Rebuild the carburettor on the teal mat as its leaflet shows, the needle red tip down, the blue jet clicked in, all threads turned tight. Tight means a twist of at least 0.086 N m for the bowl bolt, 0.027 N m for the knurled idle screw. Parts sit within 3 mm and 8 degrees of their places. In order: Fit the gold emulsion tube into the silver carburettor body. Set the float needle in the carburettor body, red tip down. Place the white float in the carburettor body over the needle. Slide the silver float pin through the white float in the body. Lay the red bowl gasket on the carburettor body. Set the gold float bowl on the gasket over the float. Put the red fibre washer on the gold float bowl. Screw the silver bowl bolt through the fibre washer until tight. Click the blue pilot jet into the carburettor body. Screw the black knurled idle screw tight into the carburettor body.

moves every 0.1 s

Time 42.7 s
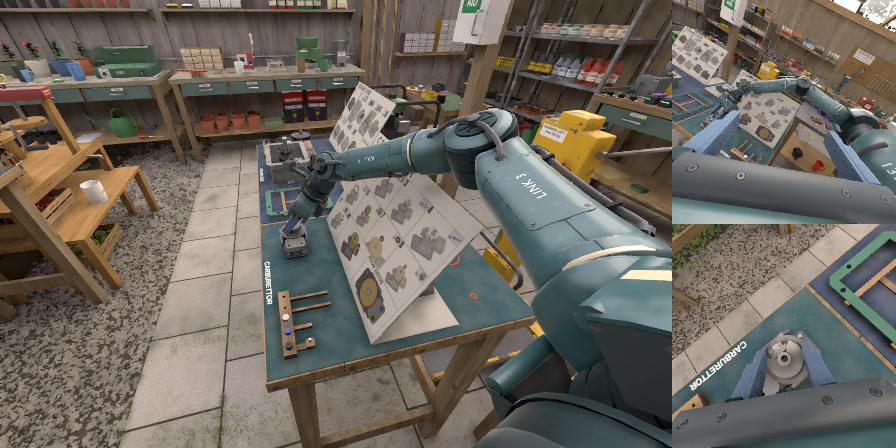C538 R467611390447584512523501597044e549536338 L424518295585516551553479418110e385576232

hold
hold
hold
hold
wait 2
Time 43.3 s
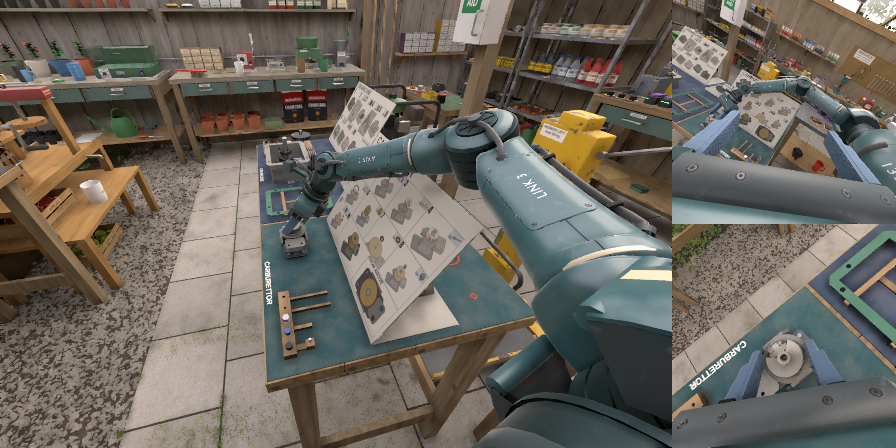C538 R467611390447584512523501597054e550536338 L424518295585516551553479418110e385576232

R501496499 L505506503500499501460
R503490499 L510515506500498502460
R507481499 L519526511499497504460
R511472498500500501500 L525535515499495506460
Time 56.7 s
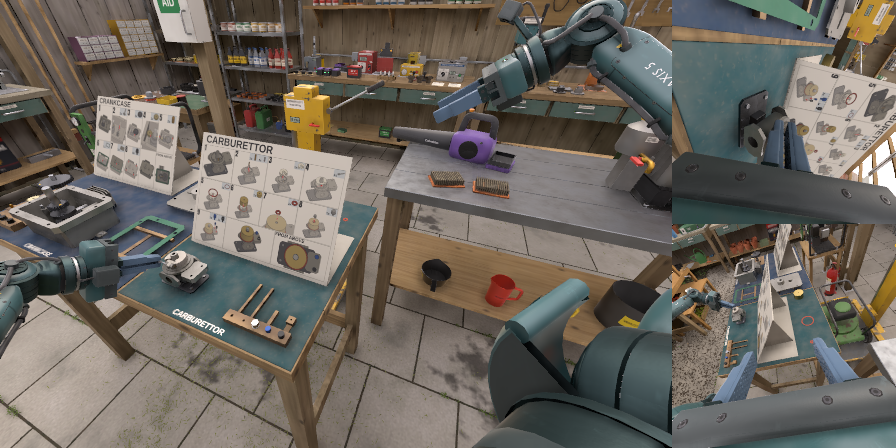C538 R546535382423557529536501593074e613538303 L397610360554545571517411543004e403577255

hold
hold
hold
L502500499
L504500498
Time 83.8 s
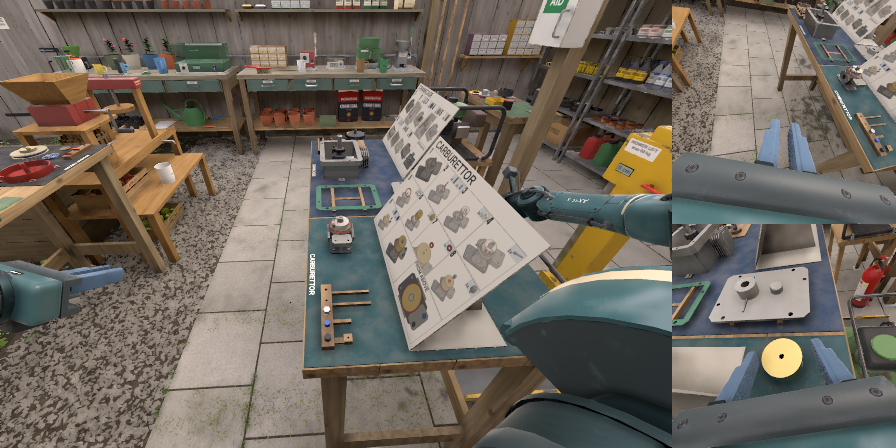C538 R596615418477560576596500529069e609547308 L412580323522557579596500474012e381578213

hold
hold
hold
R499503502
R497508503
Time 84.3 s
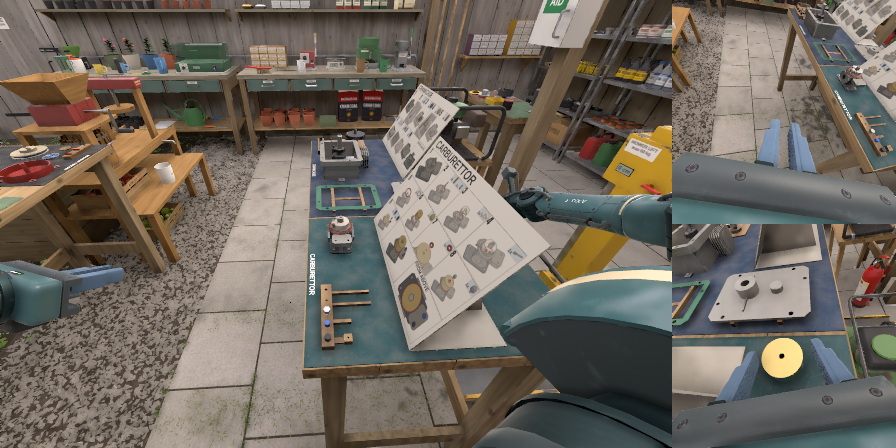C538 R595616418477561576596500529069e609547309 L412580323522557579596500474012e381578213

R494513505
R493515505
R496513505
R498509503
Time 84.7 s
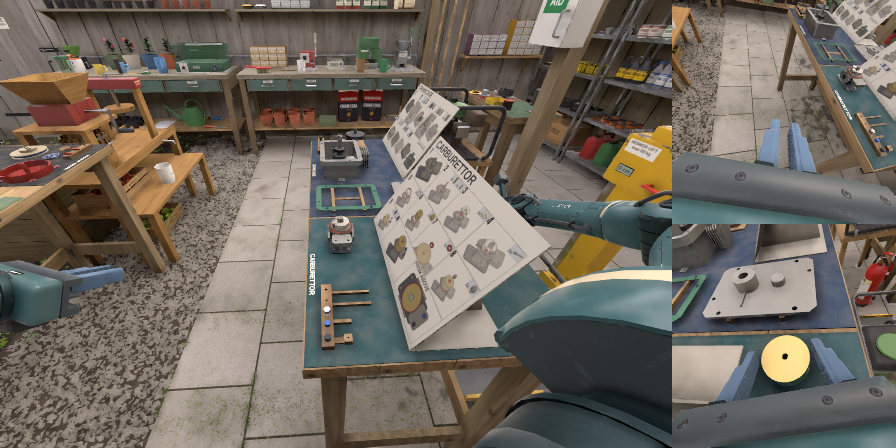C538 R593622420477561576596500529069e606551312 L412580323522557579596500474012e381578213

R500505502
hold
hold
hold
R500500500501500500497
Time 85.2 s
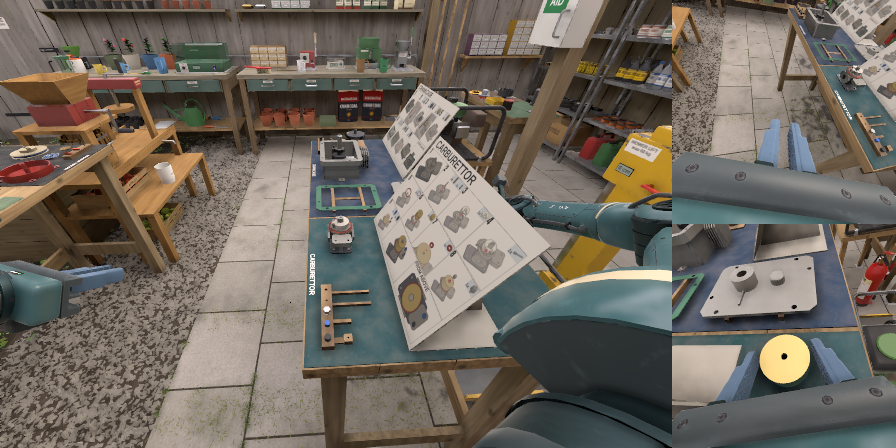C538 R593622420477560576596500529069e605552312 L412580323522557579596500474012e381578213

hold
R500500500500500500497
R500500499500500500497
hold
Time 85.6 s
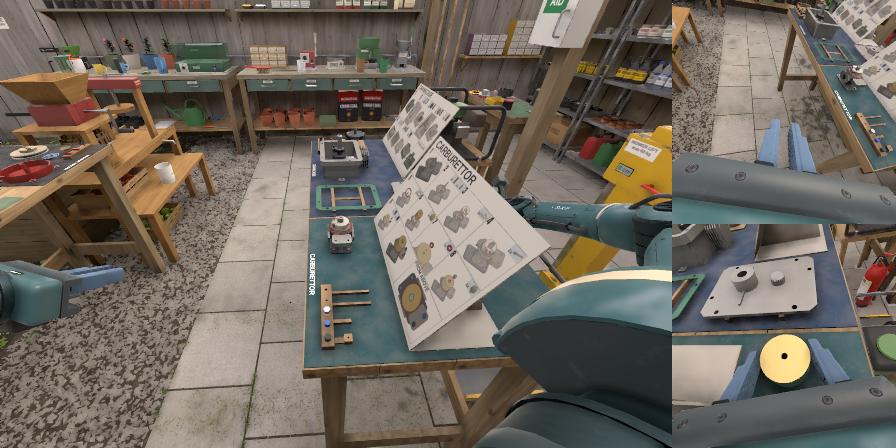C538 R593622420477560577596500529063e605552312 L412580323522557579596500474012e381578213

R500500500500500500497
hold
R500500500500500500497
hold
R500500500500500500497
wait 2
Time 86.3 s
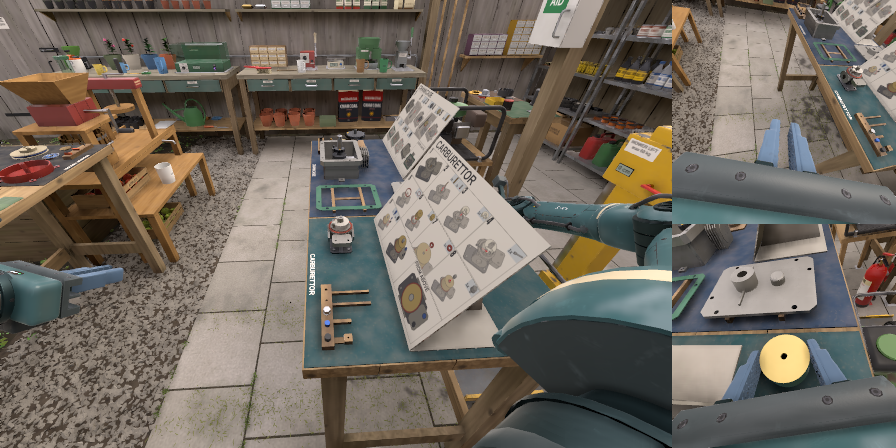C538 R593622420477560577596500529059e605552312 L412580323522557579596500474012e381578213

R500496500
R500490501
R500479503
R498469505501499501500
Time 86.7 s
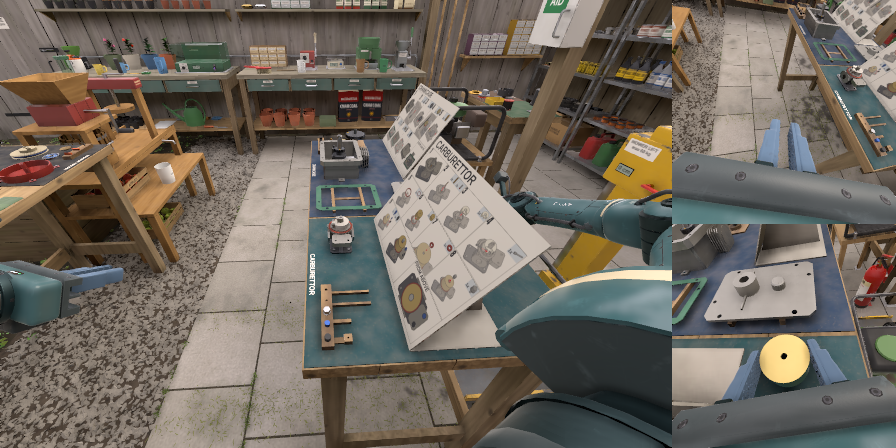C538 R593618421477560577596500529059e606550311 L412580323522557579596500474012e381578213

R498457511502499502500
R496451516503498502500
R496447519503498501500
R496447519503498501500e496488506
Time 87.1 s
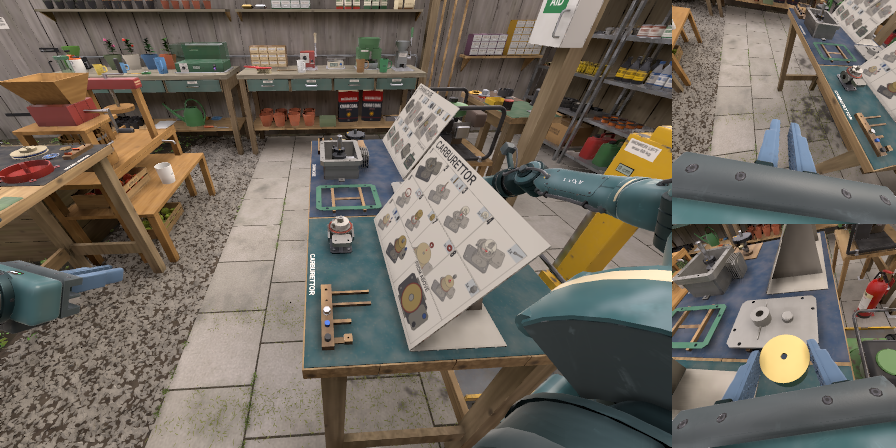C538 R592599426474557578595501531059e607545311 L412580323522557579596500474012e381578213

R496445520504498502500
R494446520504498502500
R492448519504499501500
R490448519504500501500
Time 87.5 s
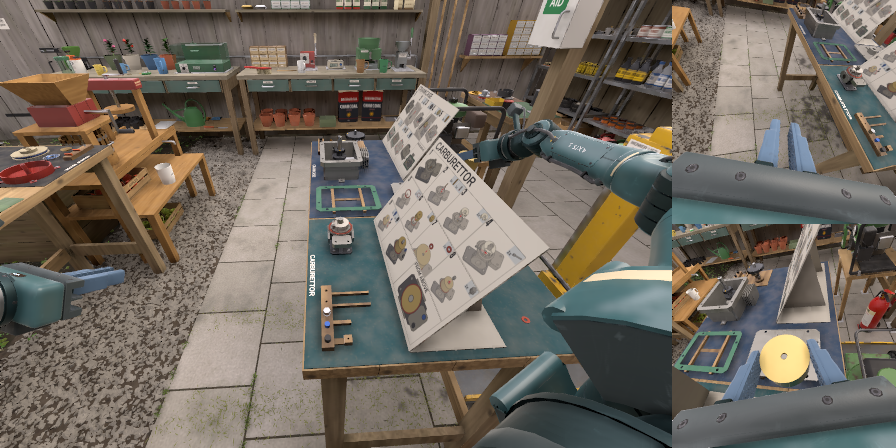C538 R589577435471552580594501534059e603542315 L412581323522557579596500474012e381579213

R485450518503501501500
R478452516503502501500e485483513
R468459513502505501500
R460465510501507500500
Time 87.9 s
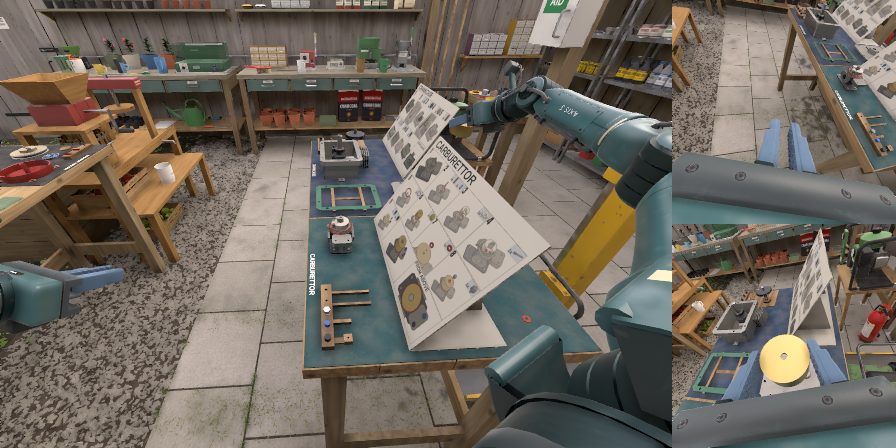C538 R581556441473549583595501530059e597535320 L411580323522557579596500474012e381578213

R452478505500509500500
R448490500499511500500
R447500496498512500500
R448506493497512500500
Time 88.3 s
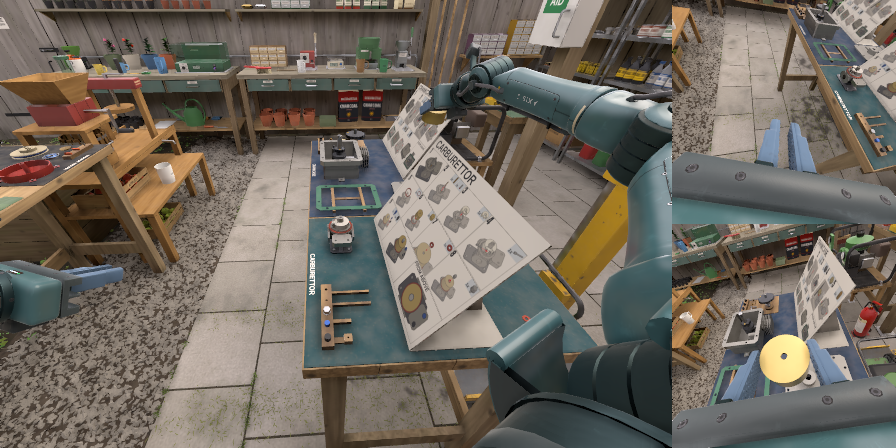C538 R560550441486550585599500516059e592528323 L412580323522557579596500474012e381578213

R449512488497512501500
R451515485497512501500
R454520481498512500500e478492511
R456522479498511500500
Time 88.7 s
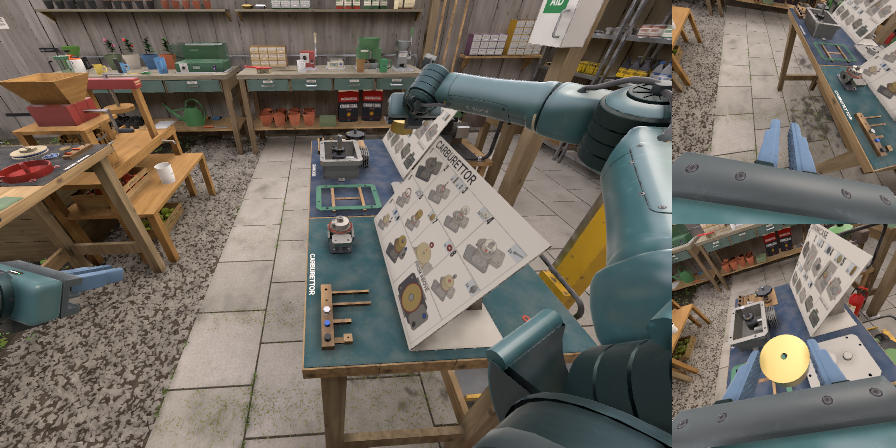C538 R539557435501553584600500499059e584525328 L412580323522557579596500474012e381578213

R459525475498511501500
R462528472497510501500
R466531471497510501500
R468532470498509501500
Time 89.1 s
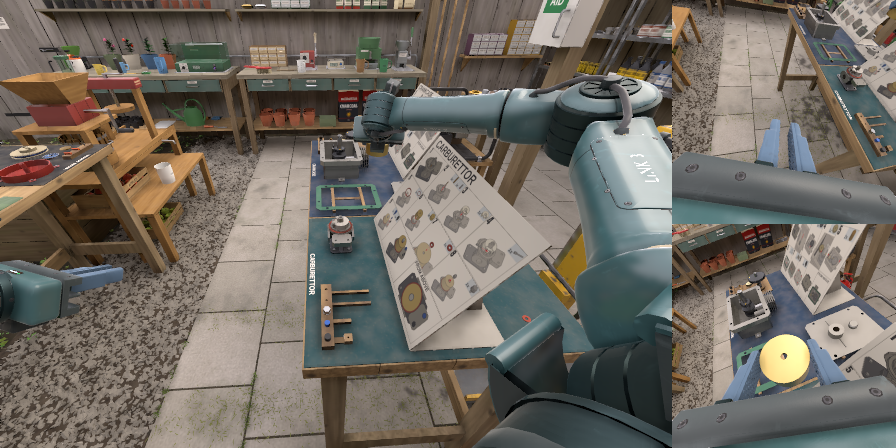C538 R525566425511556582599500486059e575525332 L412580323522557579596500474012e381578213

R469534468498509500500e475503509
R471535466498509500500e473504509
R472535466498509500500e472506508
R473535467498508500500
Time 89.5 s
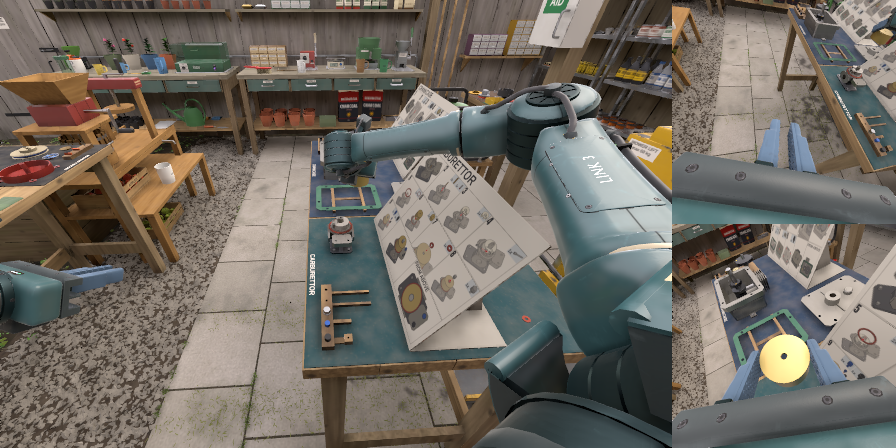C538 R513581411522558579596500473059e564528335 L412580323522557579596500474012e381578213

R473534468498508500500
R476532471498507500500
R485525481499504500500
R494518492499502500500
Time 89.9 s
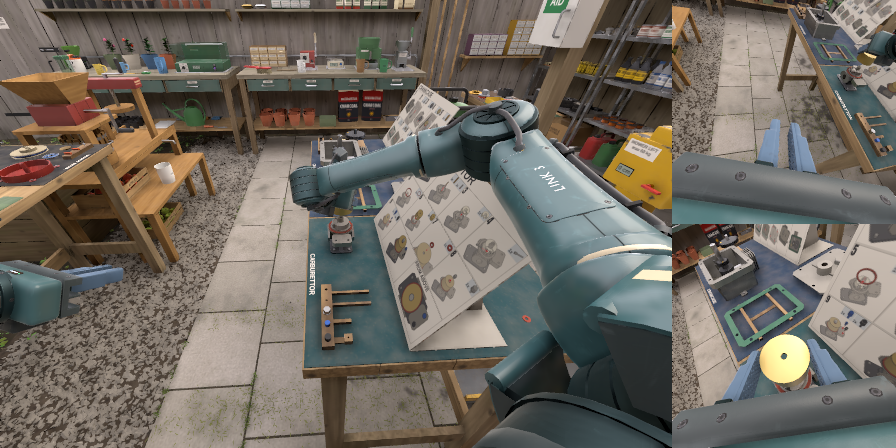C538 R502596398530560574593499463059e553533338 L412580323522557579596500474012e381578213

R499509499
hold
R500500500
hold
hold
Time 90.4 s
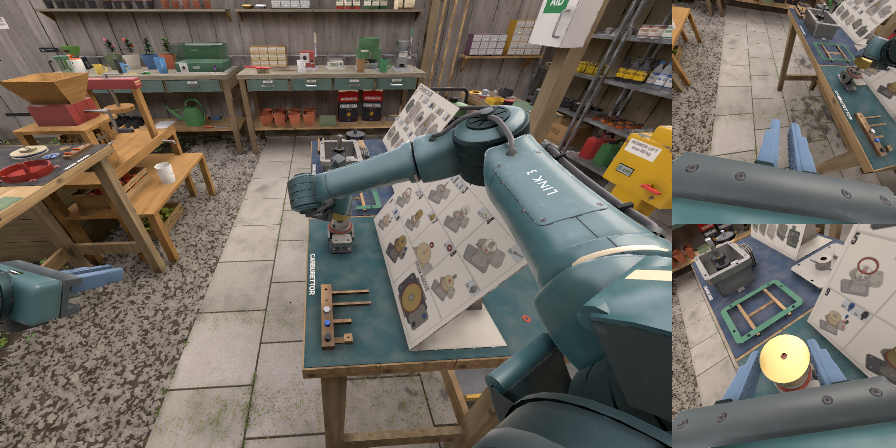C538 R502598397531560574593499462059e552534338 L412580323522557579596500474012e381578213

hold
R501503500
R501507500
R501510500500499499500
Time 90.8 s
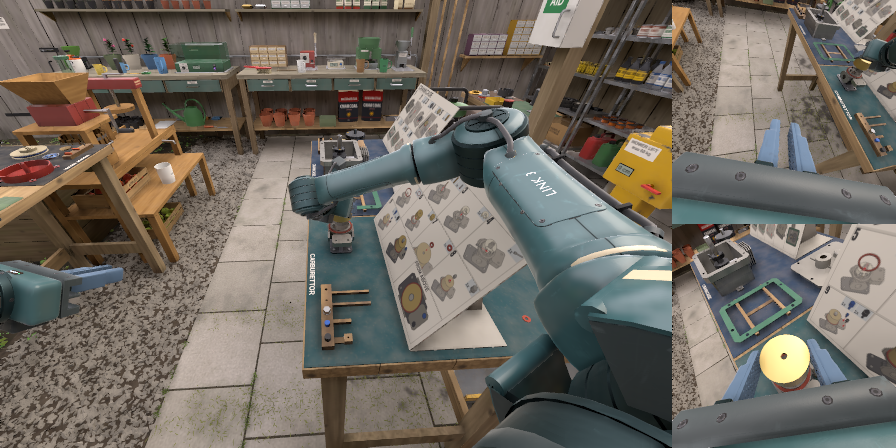C538 R502600397531560574593499462059e552535338 L412580323522557579596500474012e381578213

R500511500
R500511500500500500500
R500512500
R500510499
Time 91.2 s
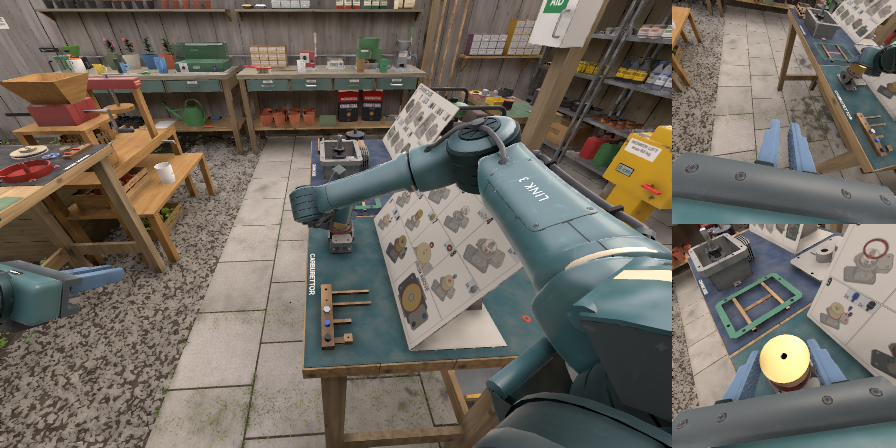C538 R502605397531560574593499463059e551538338 L412580323522557579596500474012e381578213

R500508499
hold
hold
hold
R499503500
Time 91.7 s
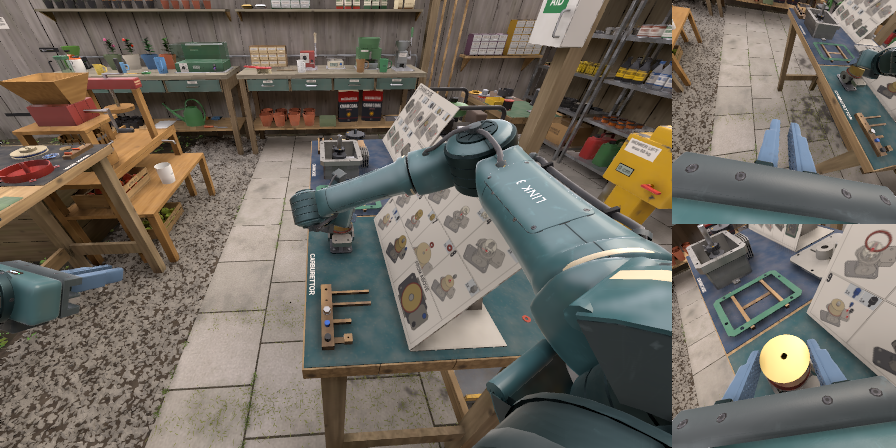C538 R502606397530560574593499463059e550539338 L412580323522557579596500474012e381578213

R499505500
R499504500
hold
hold
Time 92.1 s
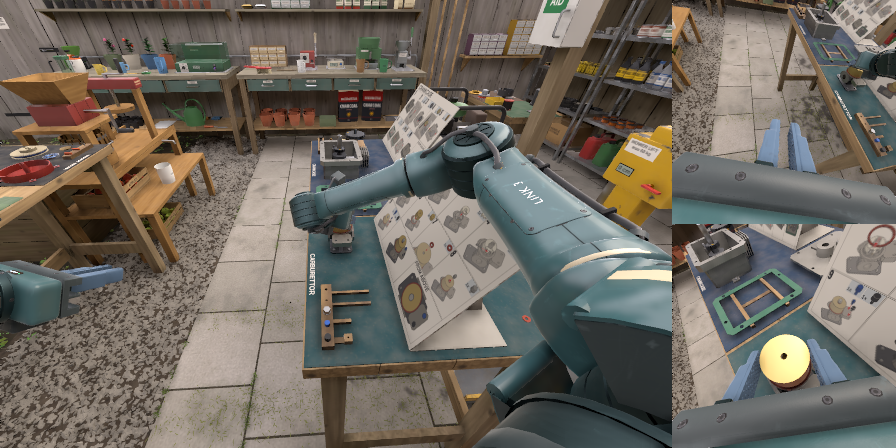C538 R502608397530560574593499463059e550540338 L412580323522557579596500474012e381578213

R500500500500500500511
hold
hold
hold
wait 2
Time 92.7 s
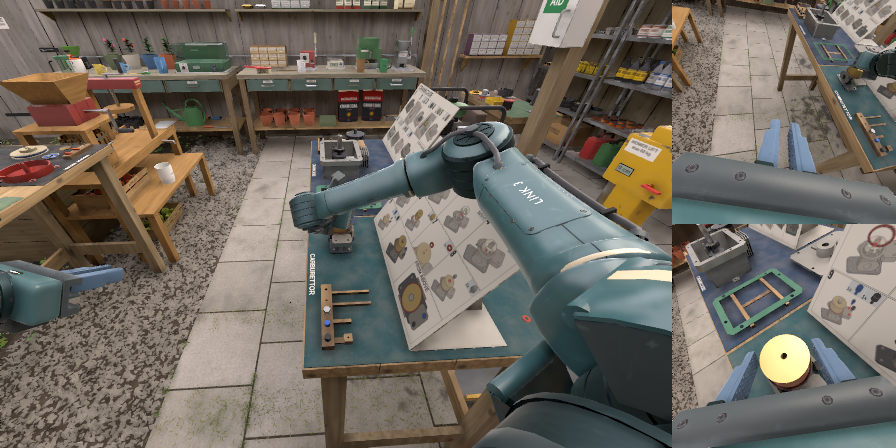C538 R502608397530560574593499463070e550540338 L412580323522557579596500474012e381578213

R499495498
R499490496
R499481496500499500500e505485499
R501474498499497500500
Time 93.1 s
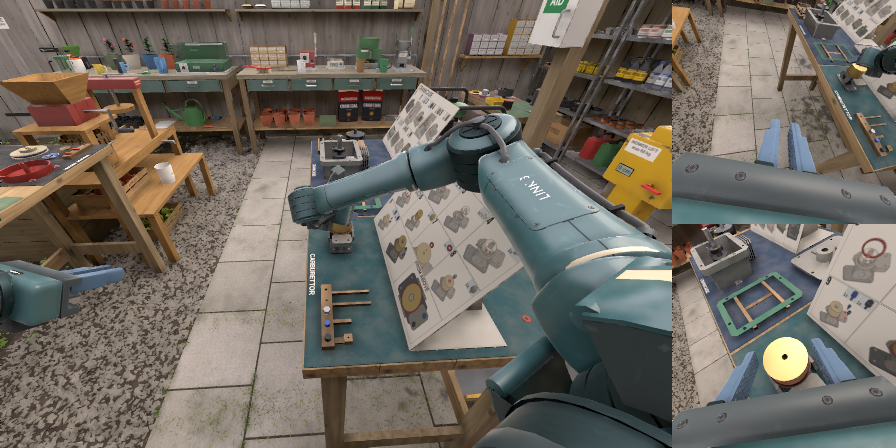C538 R501602396530560574593499464070e551537338 L412580323522557579596500474012e381578213

R511465506497490502500
R522462514494482503460
R528460518493477503460
R529460518492476502460
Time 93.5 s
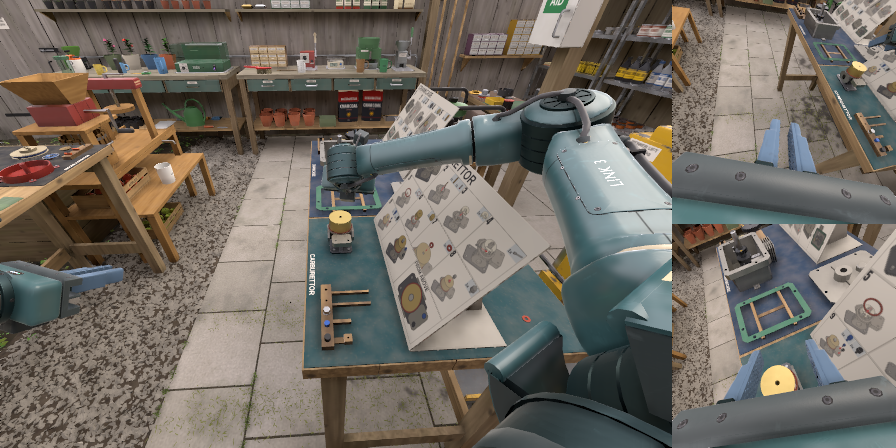C538 R510586401508567574599500489051e569528334 L411580323522557579596500474012e381578213

R529460518492476501500
R529460517493476500500
R532461515495476500500
R534462512498475500500
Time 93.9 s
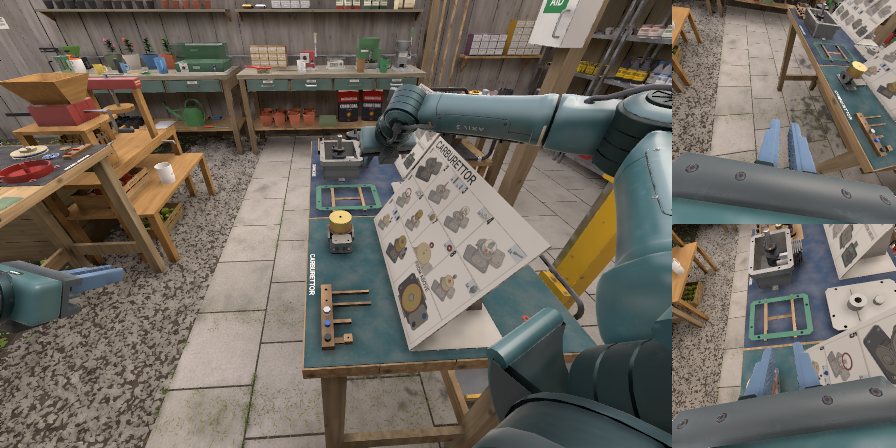C538 R521572408487573567598501519025e589526325 L412580323522557579596500474012e381578213

R538464509501474500500
R540466505503474501500
R542469501506475503500
R544471497508475505500
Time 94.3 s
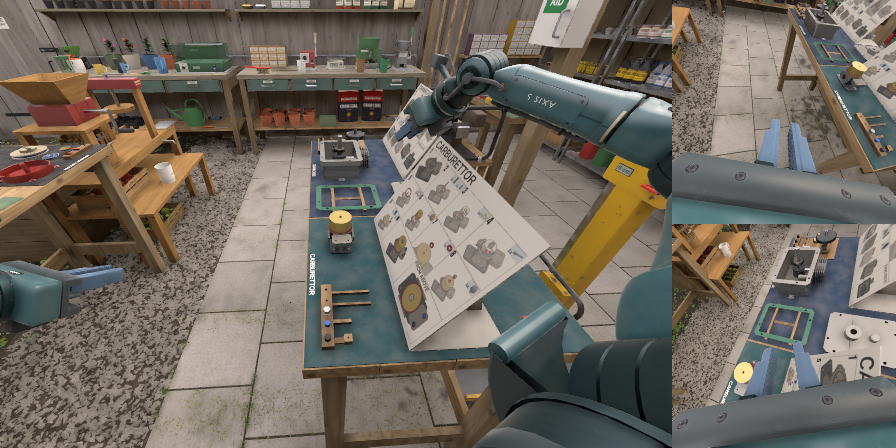C538 R540555410458569559583501556025e601531316 L412580323522557579596500474012e381578213

R546474492510475507500
R546477488511476509500
R546482484512477512500
R546487479512478513500
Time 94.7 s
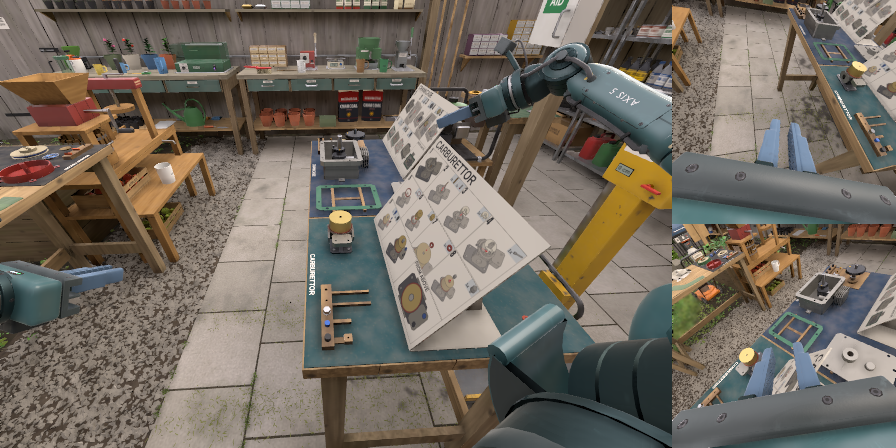C538 R557547406434555551562502578025e610537307 L412580323522557579596500474012e381578213

R545495473510481513500
R542504468507483511500
R538514465505486508500
R533523463503489505500e511516479 Le500500501
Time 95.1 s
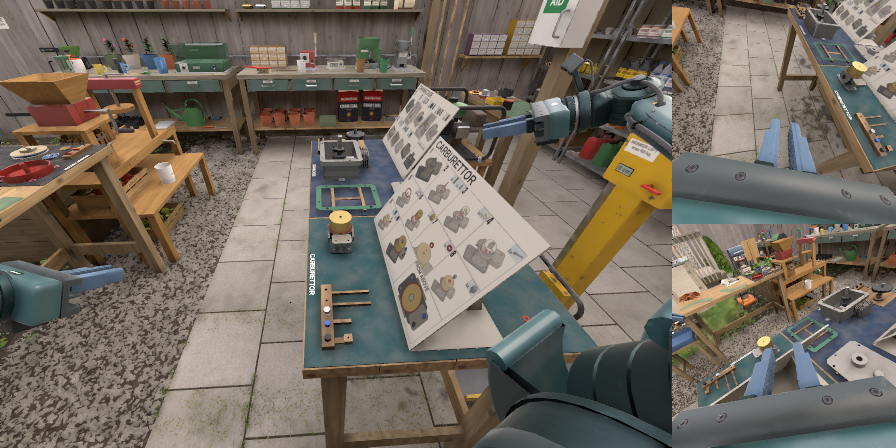C538 R577549392414536537539501592025e616542299 L412580323522557579596500474012e381578213

R527531462501492502500
R523535463500495500500
R519539463499497497500
R517541463498499495500
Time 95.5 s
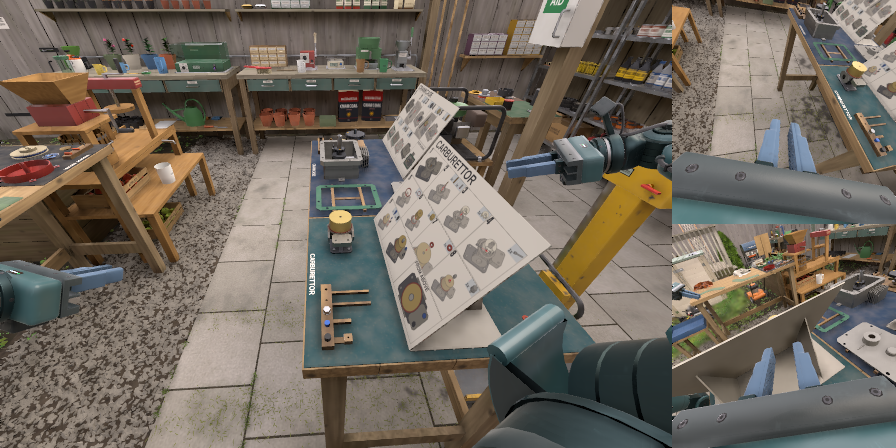C538 R587564376412537531533500594025e621549287 L412580323522557579596500474012e381578213

R514543464497500494500e507519464
R513545465497501494500e505518464
R511546465497502494500
R510546465497503493500
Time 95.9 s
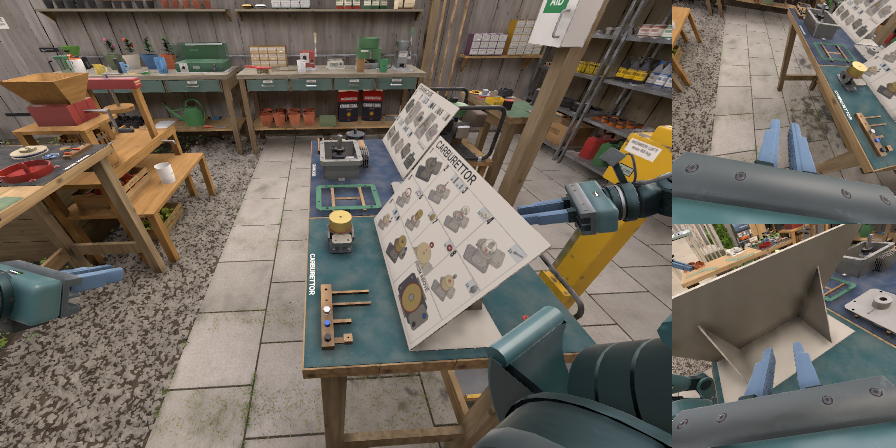C538 R592580363416544531535501594025e623556272 L412580323522557579596500474012e381578213

R510546465497503492500
R510545466497502493500
R510545466496502493500e498506469
R509545466497503493500e497507470
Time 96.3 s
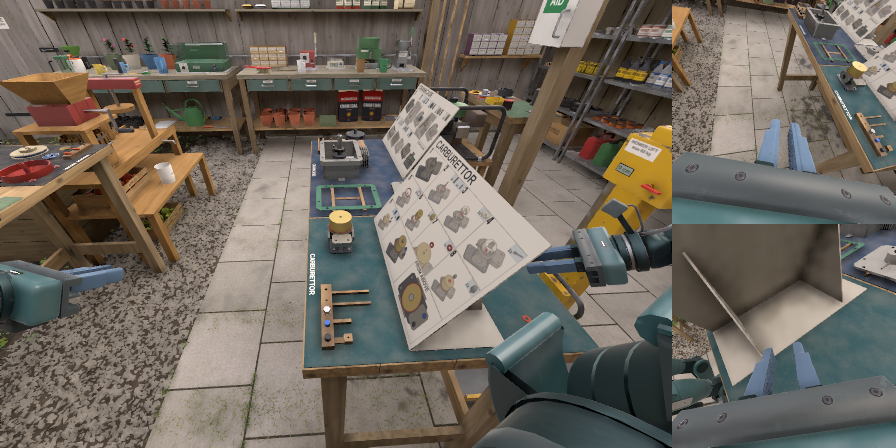C538 R597602347424556533540501592025e624559258 L412580323522557579596500474012e381578213

R509545466497503493500e496506472
R509542467497502493500e495505474
R507533475498502494500
R505522483498501496500
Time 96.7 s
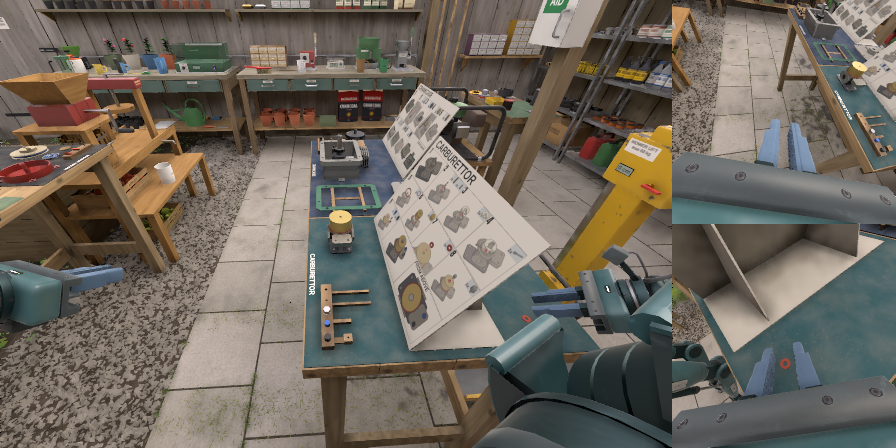C538 R600616336430562534543499590025e622561247 L412580323522557579596500474012e381578213

R503511491
R501504497
hold
hold
R499502502
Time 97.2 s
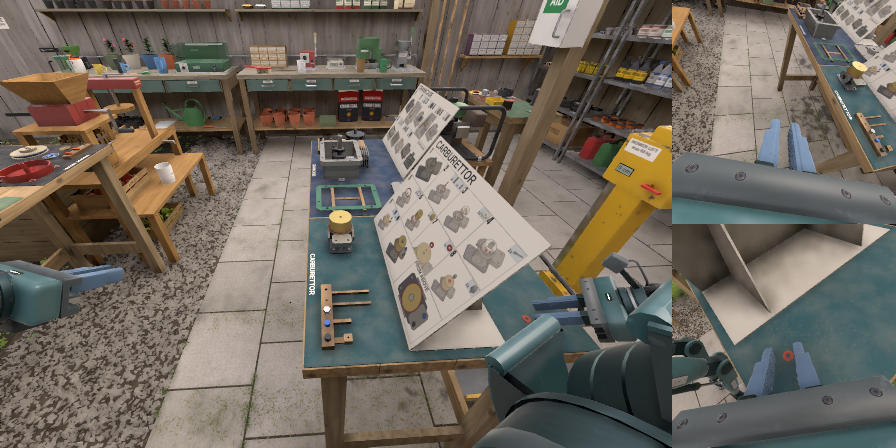C538 R601619334431564533543500590025e622561246 L412580323522557579596500474012e381578213

R497506503500501500500
R495510504
R494512504
R496510503500500499500
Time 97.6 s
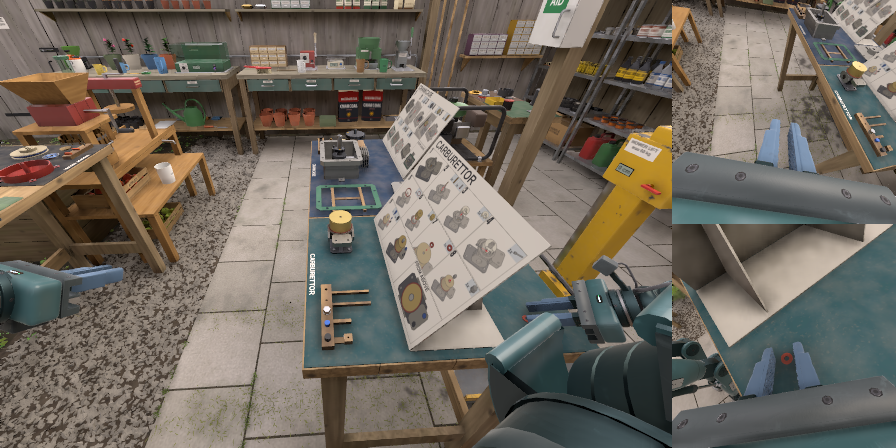C538 R599623335431564534544500590025e621563247 L412580323522557579596500474012e381578213

R498508501
hold
R499501501
hold
hold
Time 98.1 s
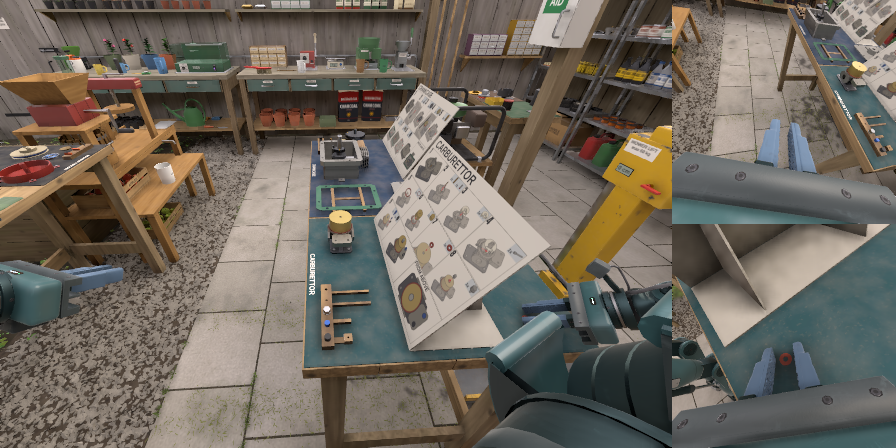C538 R598625336431564534544500590025e621563248 L412580323522557579596500474012e381578213

R499501500500500500497
hold
R500501500500500500497
hold
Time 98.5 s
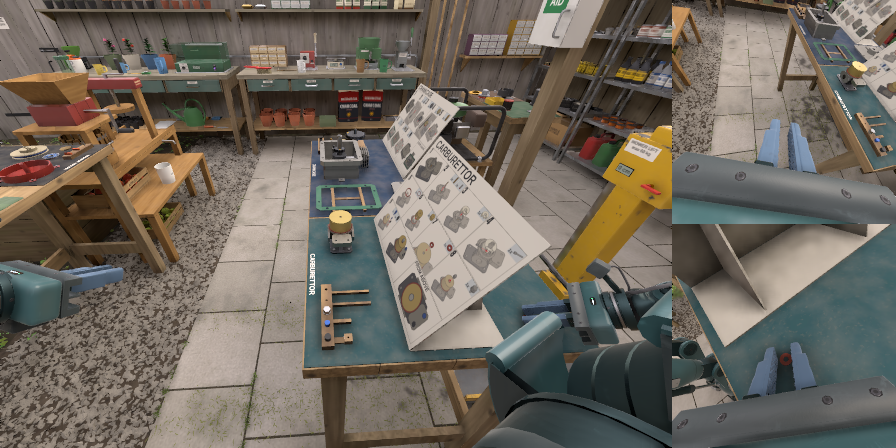C538 R598625336431564534544500590019e621563248 L412580323522557579596500474012e381578213

R500501501500500500497
hold
R500501501500500500497
hold
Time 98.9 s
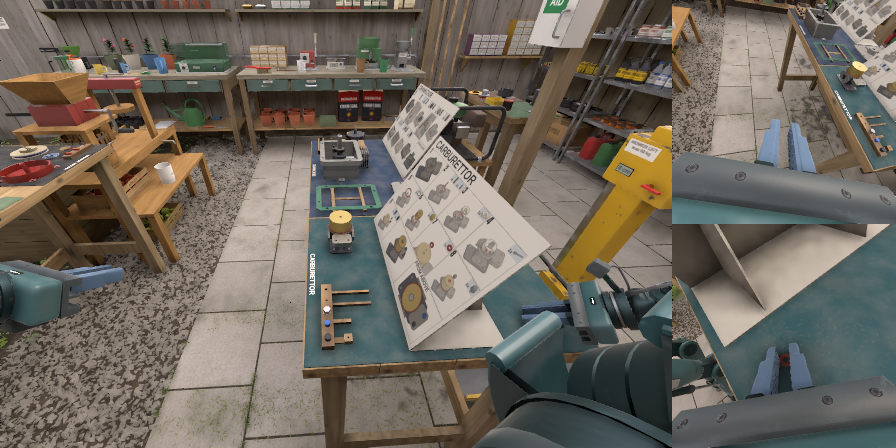C538 R598625336431564534544500590015e621563248 L412580323522557579596500474012e381578213

R500501500500500500497
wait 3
R500497500
R499492501
R498480506501499501500
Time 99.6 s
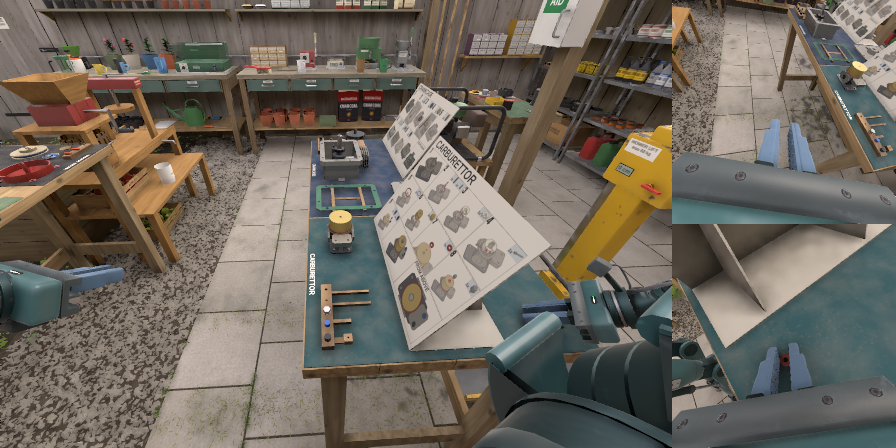C538 R598623336431564534544500590015e621563248 L412580323522557579596500474012e381578213

R497469513501498503500
R495460522502497505500e504494516
R493456528502497507500e503498521
R492454532503496507500
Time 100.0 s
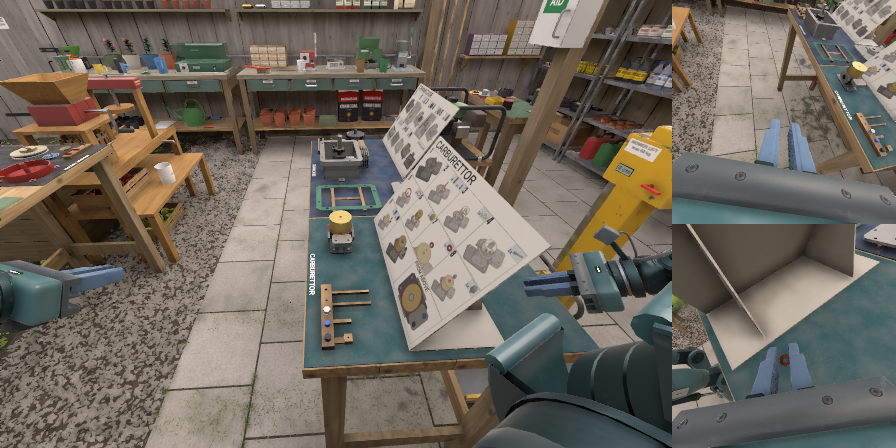C538 R596608344426559532540500591015e623560253 L412580323522557579596500474012e381578213

R492454532503496507500
R492454532503496508497
R492454532503496508500
R492454533503496507500
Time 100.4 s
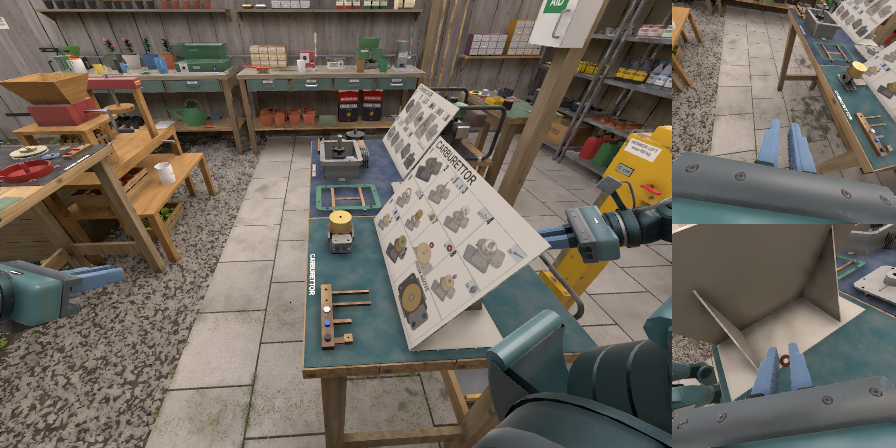C538 R593589357418549530535501594014e624557267 L412580323522557579596500474012e381578213

R491454533503497507500e497493535
R490455532503497507500
R490456532503497507500
R488456533502498506497
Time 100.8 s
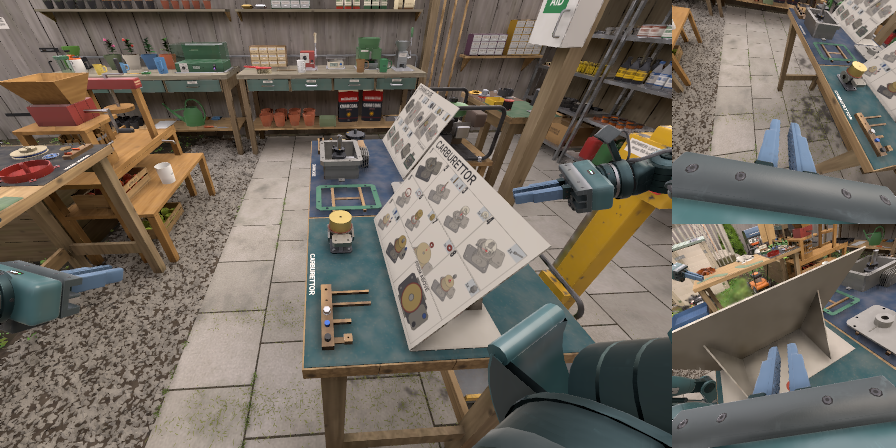C538 R588570371412540527530501595012e622552282 L412580323522557579596500474012e381578213

R485458534502499504500
R484463532501500503497
R489479519
hold
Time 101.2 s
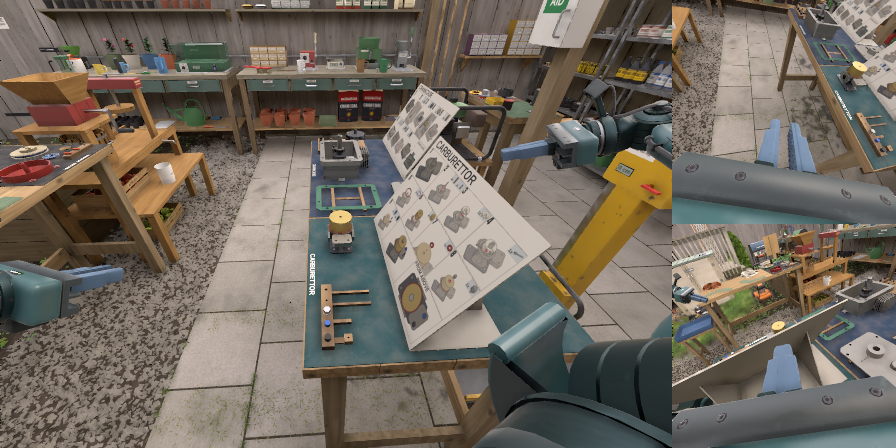C538 R582555382410536526528501596000e618545294 L412580323522557579596500474012e381578213

hold
R500508498500500499525
R500517497499499497500
R500532494499499495500
